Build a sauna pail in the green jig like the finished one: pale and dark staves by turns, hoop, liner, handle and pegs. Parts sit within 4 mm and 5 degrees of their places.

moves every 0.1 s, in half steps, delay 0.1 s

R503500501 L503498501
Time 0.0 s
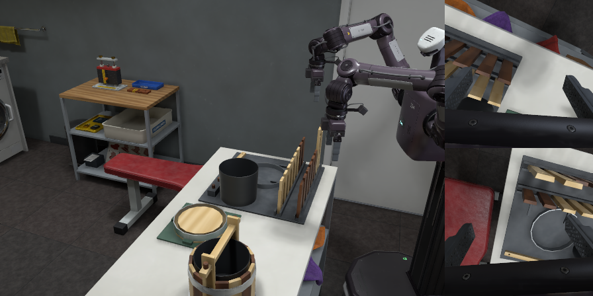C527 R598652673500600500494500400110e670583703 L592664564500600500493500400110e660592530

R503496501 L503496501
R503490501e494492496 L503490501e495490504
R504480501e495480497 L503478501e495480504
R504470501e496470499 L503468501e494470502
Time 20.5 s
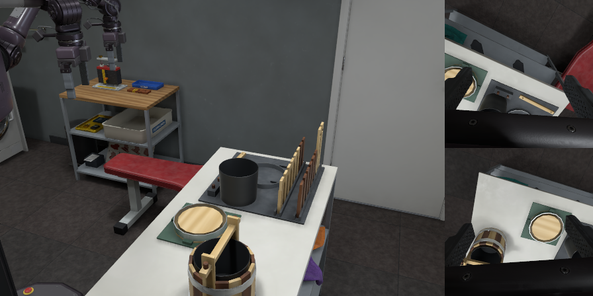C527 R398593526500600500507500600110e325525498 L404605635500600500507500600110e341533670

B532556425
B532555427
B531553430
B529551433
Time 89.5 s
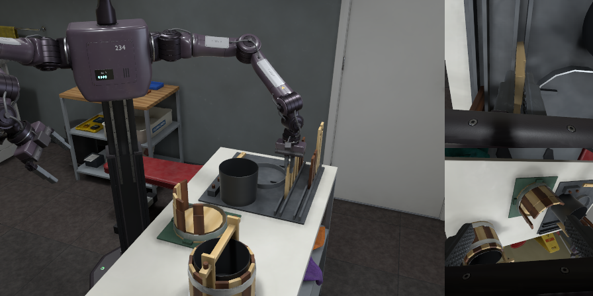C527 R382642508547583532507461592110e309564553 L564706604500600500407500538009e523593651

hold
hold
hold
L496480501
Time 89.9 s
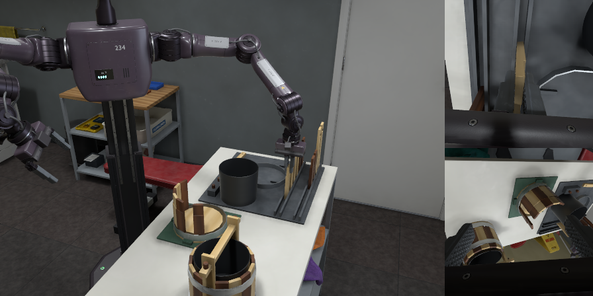C527 R382642508547583532507461592110e309564553 L564706604500600500407500538009e523593651

L496460501
L492446496500494500500
L479444488500484500500
L450448462500460500500
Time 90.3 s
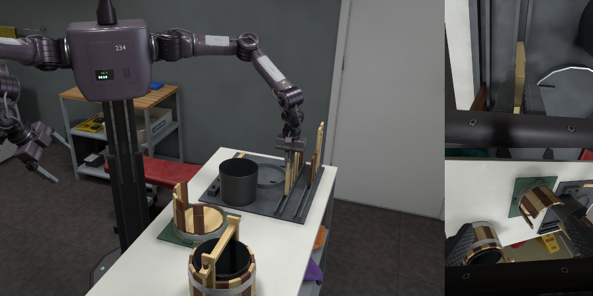C527 R382642508547583532507461592110e309564553 L563700604500600500407500536009e523591655

L422456435502434499500
L406466419502420499500
L398472414500414500500
L396478414500410500500
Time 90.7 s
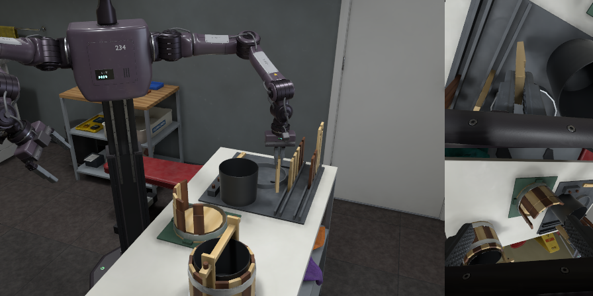C527 R382642508547583532507461592110e309564553 L549690591501600500400501493009e523590654

L396480414501408502500e500496430
L396480414499408503500e498494418
L396478414498408501500
L396482414500408500500
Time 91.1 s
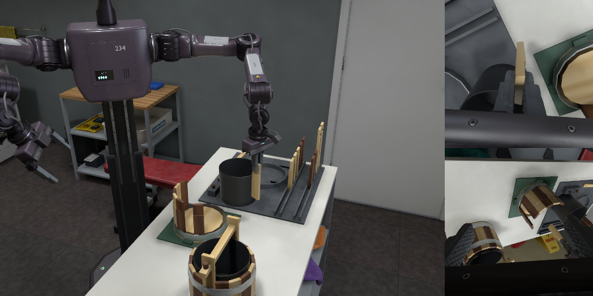C527 R382642508547583532507461592110e309564553 L526686572500600500427500432009e523590641

L395484412500410500500
L395488412500408500500
L398494416500410500500e459506394
L407506423500418500500e451494396
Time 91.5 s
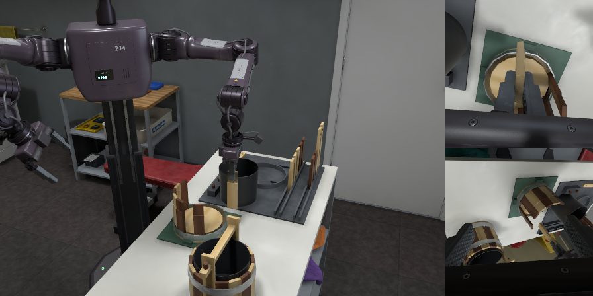C527 R382642508547583532507461592110e309564553 L501683550500600500496500400009e516591615

L422516435498432501500e451494409
L450538464498456501500
L477554487498480501500
L492552503
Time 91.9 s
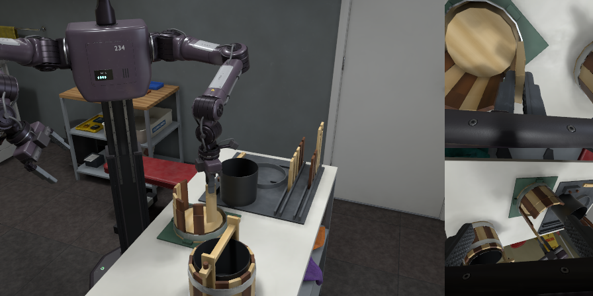C527 R381643508547582532507460592110e309564553 L486689538500600500537500407009e508593603

L496536506
L497518505500500500500
hold
hold
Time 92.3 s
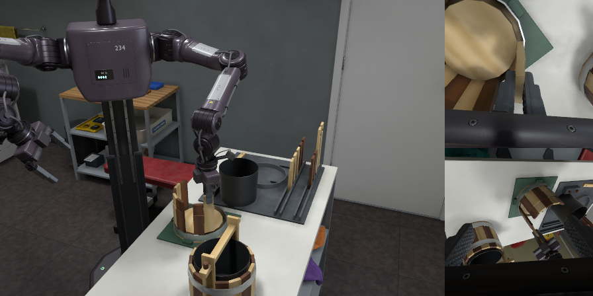C527 R382642508547583532507461592110e309564553 L485696538500600500538500408009e507596602

hold
hold
hold
L501498504
L501498504
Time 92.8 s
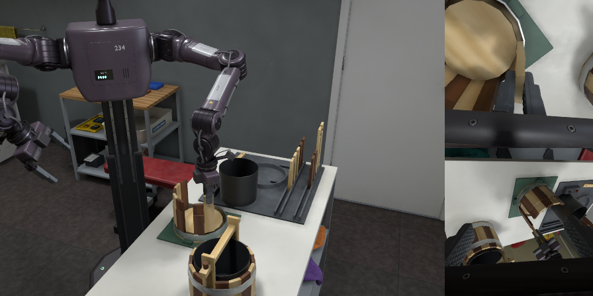C527 R382642508547582532507461592110e309564553 L485696538500600500538500408009e507596602

L501498504
hold
hold
L496502501
L496506499
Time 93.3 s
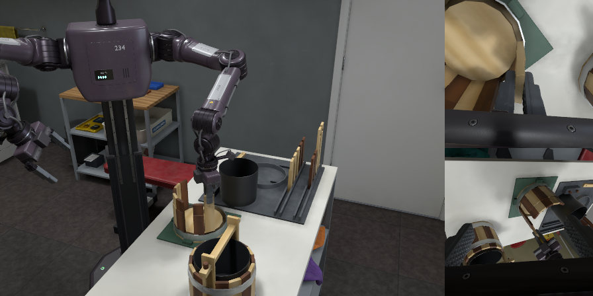C527 R382642508547582532507461592110e309564553 L485696538500600500538500408009e508596602

L496512501
L499518503
L499524503
L499526503
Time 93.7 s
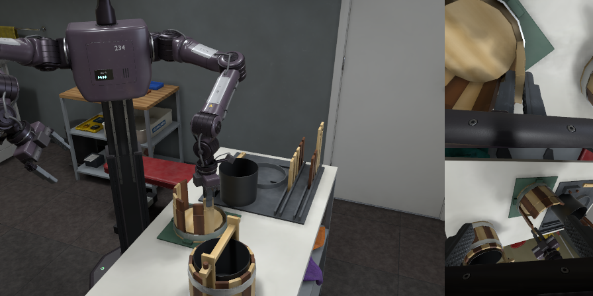C527 R382642508547582532507461592110e309564553 L485700538500600500538500408009e506598601

L499524503
L499520504
hold
L501506504
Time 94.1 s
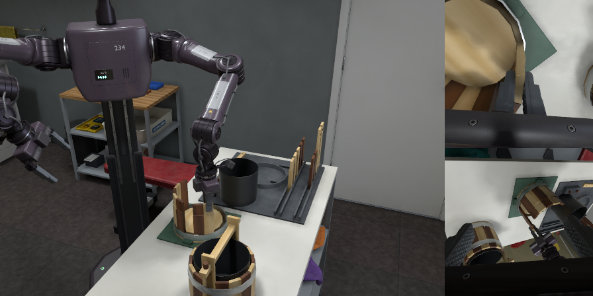C527 R382642508547582532507461592110e309564553 L485704538500600500538500408009e506600600

hold
hold
L501506504500500500518
hold
